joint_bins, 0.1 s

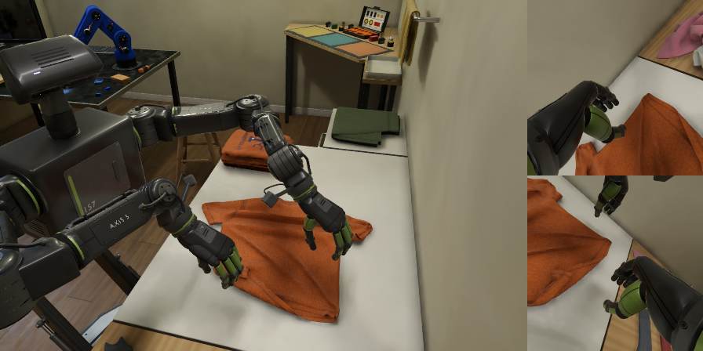R joints 105 28 -97 117 65 -76 81, 451 -20 135, 0 0 -100, 97 23 0, 40, tips 15 19 124, 21 74 125, 4 74 125, -13 75 122, -28 76 110. L joints 97 35 -93 85 64 -65 54, 630 148 134, 6 -1 -100, -100 5 -6, 41, tips 15 -19 124, 21 -75 125, 4 -76 125, -13 -75 122, -28 -78 110. Torso joints 326. Base. Camera 826 -476 776, -41 72 -56, 88 48 -2

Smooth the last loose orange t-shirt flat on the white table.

127 119 127 124 126 129 130 105 128 128 128 128 128 128 128 128 128 128 128 128 128 128 128 126 120 127 119 126 127 132 107 128 128 129 129 128 128 128 129 128 128 128 128 128 128 128 128 128 128 128
